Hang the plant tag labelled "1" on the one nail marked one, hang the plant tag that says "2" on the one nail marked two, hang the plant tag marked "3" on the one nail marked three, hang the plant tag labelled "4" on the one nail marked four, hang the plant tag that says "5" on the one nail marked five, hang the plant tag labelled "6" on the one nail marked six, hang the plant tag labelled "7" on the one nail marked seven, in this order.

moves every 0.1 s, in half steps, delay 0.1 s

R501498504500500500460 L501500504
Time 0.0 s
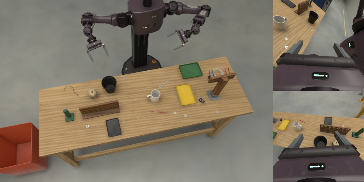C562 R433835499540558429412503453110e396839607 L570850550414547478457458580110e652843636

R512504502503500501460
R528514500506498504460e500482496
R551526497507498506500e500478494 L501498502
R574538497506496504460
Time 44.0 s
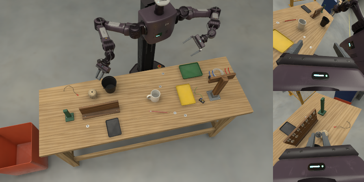C562 R417875482451565442424500565024e424834587 L599850533417547469449458575110e672843629

B476485445
B478486452
B482488460
B486491468
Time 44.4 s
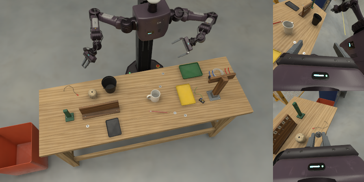C562 R388875510442565450435500576024e411834614 L575850531413547483461458582110e663843613

B490493477
B494496486
hold
hold
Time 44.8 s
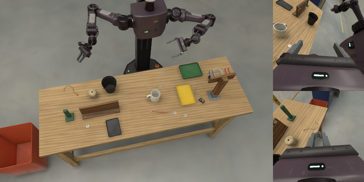C562 R378875523439565454440500580024e407834627 L566850532412547488467458584110e658843607

hold
hold
hold
hold
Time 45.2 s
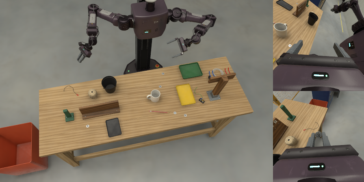C562 R378875522439565454440500580024e407834627 L567850531412547488466458584110e658843607

hold
hold
R502498499
R494494485500496500500
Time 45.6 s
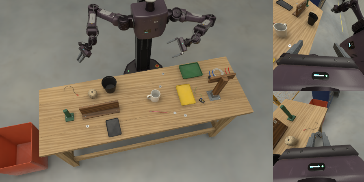C562 R378875522439565454440500580024e407834627 L567850531412547488466458584110e658843607

R487490467500492500500
R481486441500488500500
R475482420498482501500
R470480409498478501500e480504443
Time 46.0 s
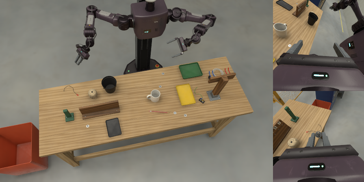C562 R375872512443565450434500575024e404834621 L567850532412547488466458584110e658843607

R471478406500476500500e479504435
R478478406500478500500e483500429
R484480405498478501500e485498429 Le499500498
R494480403498476501500e488496425
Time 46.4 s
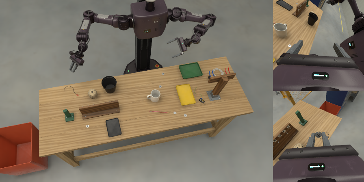C562 R369868490452565441423500563024e400834607 L567850531412547488466458584110e658842607

R507484403499476503500e493500423
R523482401498478501500e497500417
R536488406498478501500
R546490411498478501500
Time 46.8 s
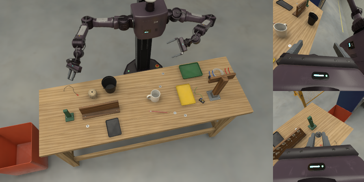C562 R371866468463565433413500549024e398833590 L567850531412547488466458584110e658843607

R558492417498478501500
R567498424500478500500
R573502430500476500500
R581510438498478501500
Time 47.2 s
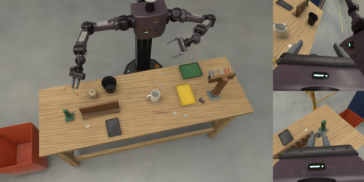C562 R386865447477565427405500531024e401834572 L567850531412547488466458584110e658843607

R586522451498478501500
R588538472500478500500
R587548491500478500500
R582558513500476500500
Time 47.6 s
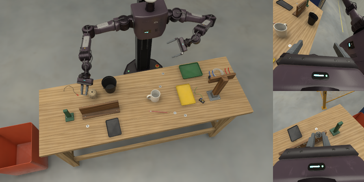C562 R402872440487565425401500517024e403835567 L567850531412547488466458584110e658843607

R576564528500476500500
R569564537499478498500
R566566543499478498500
R563568544500476500500
